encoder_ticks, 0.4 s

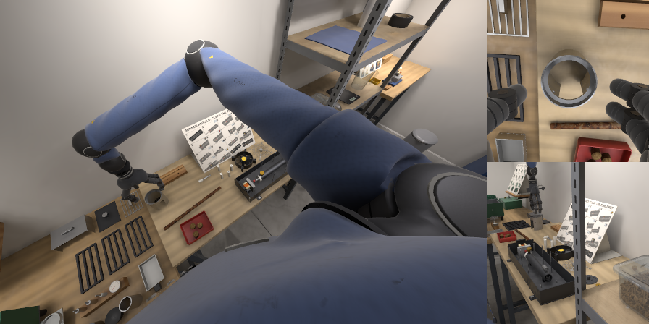R joints 89 -7 -111 89 -69 -1 -97, 619 262 989, -1 0 -100, 23 -97 0, 96, tips 0 -60 176, 15 59 178, -15 59 178. Torso joints 924. Base. Head -24 55. Camera 125 -30 1728, 52 -23 -82, -41 -91 0
3059,1973,781,3065,1264,2039,944,96,0,-60,176,15,59,178,-15,59,178,924,0,0,2048,1776,2672

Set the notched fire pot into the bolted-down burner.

3056,1970,778,3063,1265,2033,945,96,0,-60,176,15,59,178,-15,59,178,924,0,0,2048,1776,2671
